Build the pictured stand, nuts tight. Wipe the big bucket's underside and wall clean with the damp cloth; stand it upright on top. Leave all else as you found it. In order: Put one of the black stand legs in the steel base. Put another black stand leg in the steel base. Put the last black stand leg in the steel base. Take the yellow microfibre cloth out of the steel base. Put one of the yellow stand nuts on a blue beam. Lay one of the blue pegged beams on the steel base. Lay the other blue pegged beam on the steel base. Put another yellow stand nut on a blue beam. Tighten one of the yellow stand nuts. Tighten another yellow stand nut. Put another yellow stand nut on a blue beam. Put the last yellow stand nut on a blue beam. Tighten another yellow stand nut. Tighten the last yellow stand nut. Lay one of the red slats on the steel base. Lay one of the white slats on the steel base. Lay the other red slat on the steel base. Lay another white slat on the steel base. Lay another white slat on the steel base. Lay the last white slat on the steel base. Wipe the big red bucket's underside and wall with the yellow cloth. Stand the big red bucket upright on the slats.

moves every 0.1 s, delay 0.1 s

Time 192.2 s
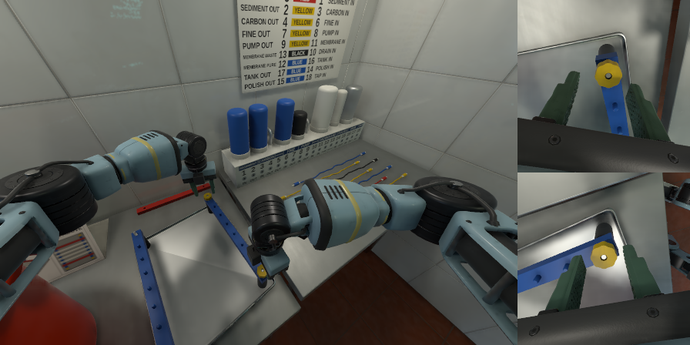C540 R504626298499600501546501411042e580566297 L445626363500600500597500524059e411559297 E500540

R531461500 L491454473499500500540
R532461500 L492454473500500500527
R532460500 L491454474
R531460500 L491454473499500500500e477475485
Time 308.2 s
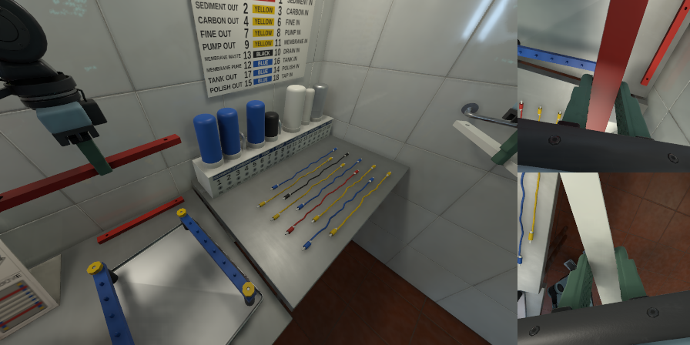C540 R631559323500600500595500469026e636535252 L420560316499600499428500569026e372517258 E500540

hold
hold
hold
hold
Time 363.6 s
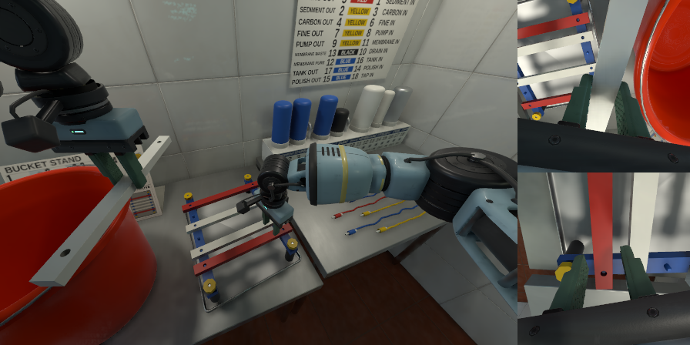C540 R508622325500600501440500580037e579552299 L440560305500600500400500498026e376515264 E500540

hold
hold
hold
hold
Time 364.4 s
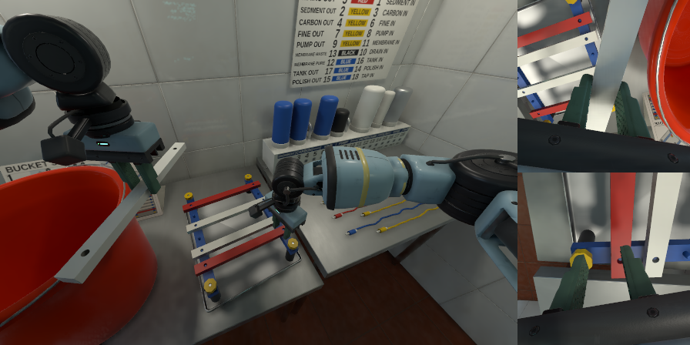C540 R518622321500600501440499580037e587552297 L444567309500600499401500511026e378517268 E500540

R548500480 L520538516500517500500e516510521
R548500480 L519537517501517500500
R549500480 L520537517501517500500
R548500481e541496468 L520537516500518500500
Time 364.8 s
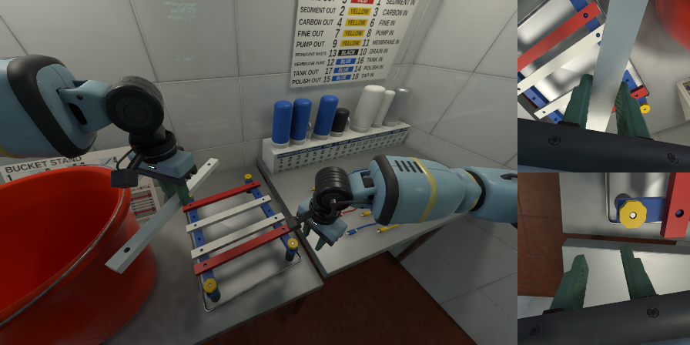C540 R537622313500600501440499580037e607551287 L452582315500600499406500533026e385523278 E500540

R540501484e533496471 L520536516500517500500
R530500488e525498476 L520537517501517500500
R517500493 L520538517501517500500
L519537517500517499500
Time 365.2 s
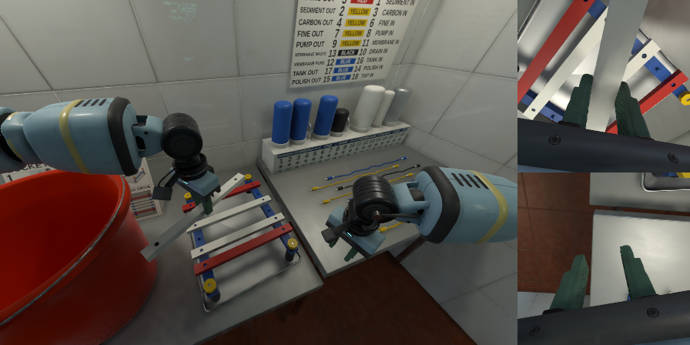C540 R555623306500600501440499580037e622550275 L462601323499600499420500560026e394531287 E500540

L519538517500517499500
L520537516501517500500e525520514
L520536516501517500500e527519513
R501501500500500501500 L520535516500517500500e526522511
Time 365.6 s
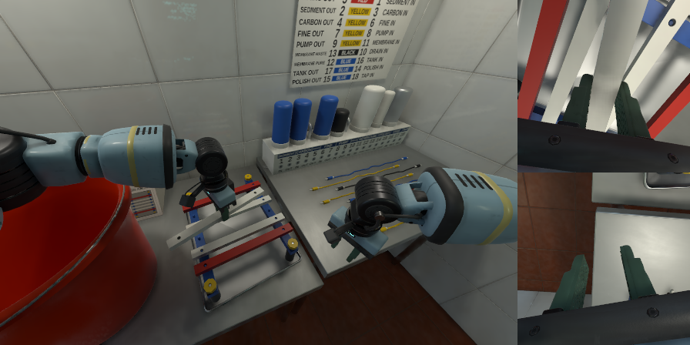C540 R556623306500600501440500580037e623550273 L470616329500600499436500577026e405541294 E500540

L517531514500514500500e524521509
L513524511501511500500e519515506
L506512506501506500500
L501503501
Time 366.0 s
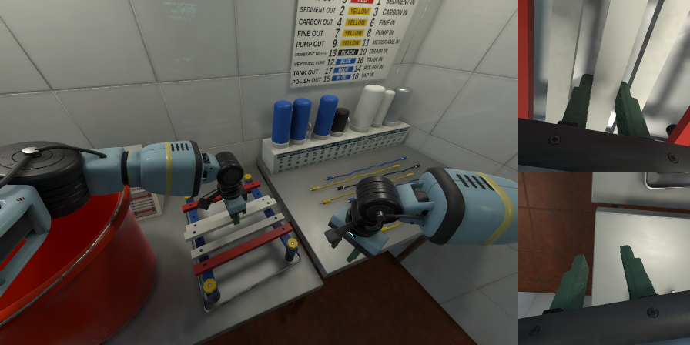C540 R556623306499600501440499580037e624550273 L477630336500600499456500590026e415549298 E500540

hold
hold
R500500500 L502505500
L504510500
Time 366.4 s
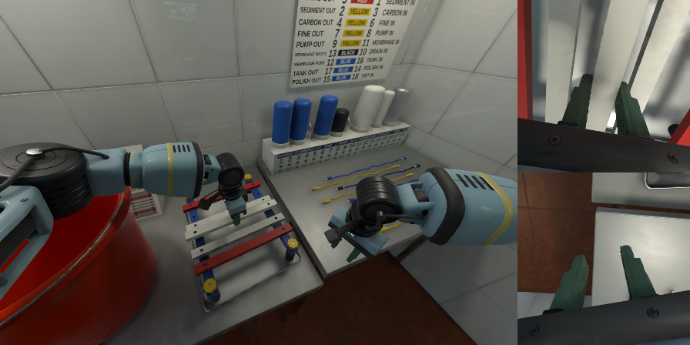C540 R556623306499600501440499580037e624550273 L477631336500600500456500590026e416550298 E500540

L503513499
L501512499
L500508500
L500502500
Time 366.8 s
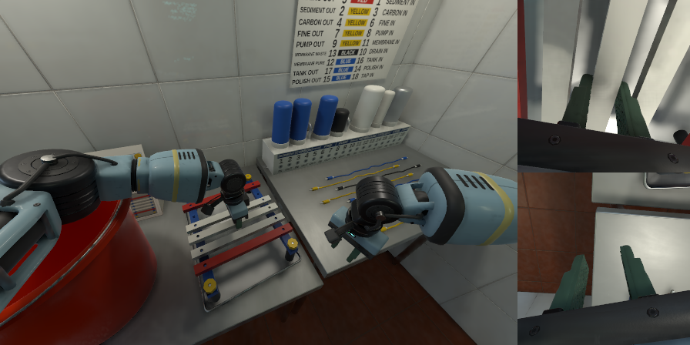C540 R556623306499600501440499580037e624550273 L478636336500600500456500590026e417553299 E500540

hold
hold
L500501500
L500504500500500500510
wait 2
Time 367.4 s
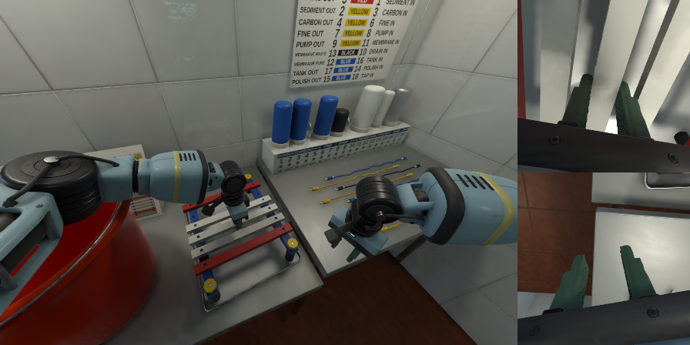C540 R556623306499600501440499580037e624550273 L478637336500600500456500590029e417554299 E500540

hold
L499497500
L496483499500502500500
L491468498500506500512
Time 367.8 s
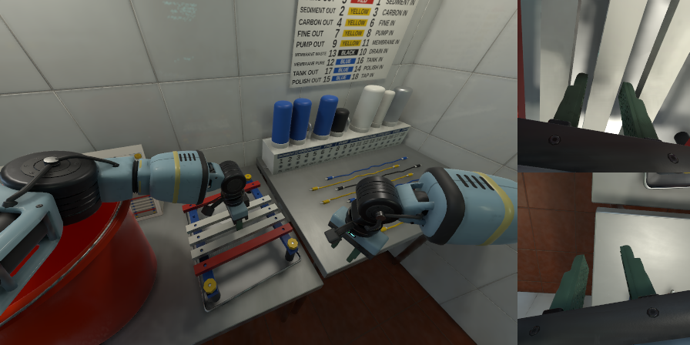C540 R556623306499600501440499580037e624550273 L478637336499600500456500590036e417554299 E500540

L484464497500512500500e480476494
L478469495500516500500
L476471495499518500500
L476472495499519500500
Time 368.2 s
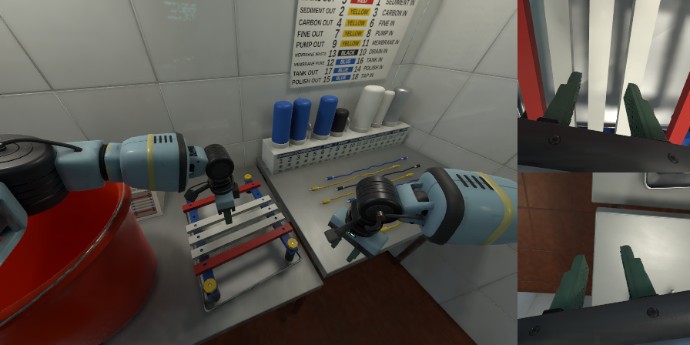C540 R556623306499600501440499580037e624550273 L472623335500600500471500596048e409546296 E500540

L476471495500519500500
L476471494500518500500
L476471494500518500500e479484487
L476471495500518500500
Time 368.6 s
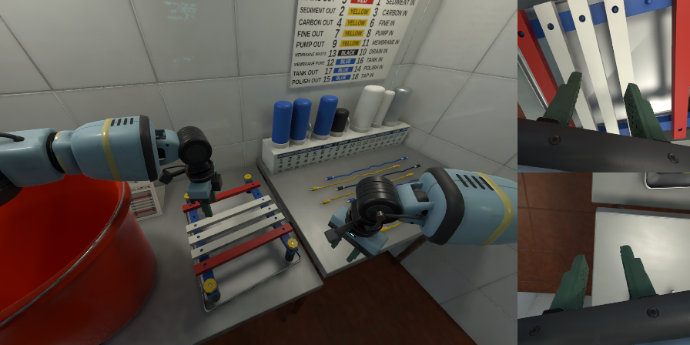C540 R556623306499600501440499580037e624550273 L461610332500600500499500600048e398540291 E500540

L475471495500518501500
L476471494499518501500
L476471494499519500500
L476471495500518500500
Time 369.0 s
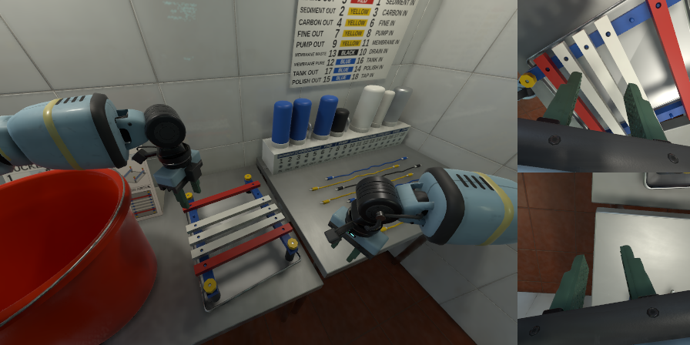C540 R556623306499600501440499580037e624550273 L451597329500600500527500596048e389534285 E500540

L476471495500518500500
L476472495500518500500e486490486
L476471495500518500500e486488483
L476471495500518501500e487490484
